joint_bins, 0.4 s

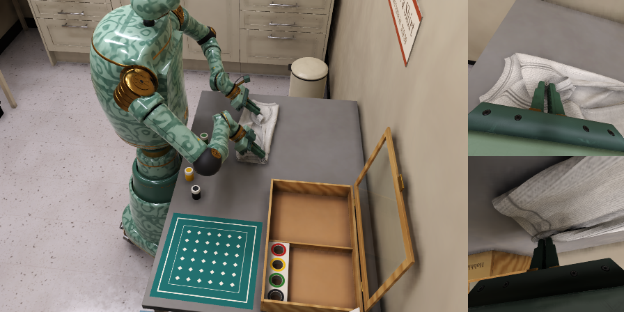R joints 60 24 -102 109 36 -103 134, 457 -76 30, 72 -4 -69, 5 100 -1, 3. L joints 30 47 -74 124 11 -85 106, 418 175 39, 76 -4 -65, -5 -100 0, 8. Torso joints 352. Base. Camera 498 -1273 1261, -9 69 -72, 99 11 -1

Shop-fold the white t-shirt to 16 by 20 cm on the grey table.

125 132 130 137 132 122 129 42 120 132 128 139 124 121 132 21 128 128 128 128
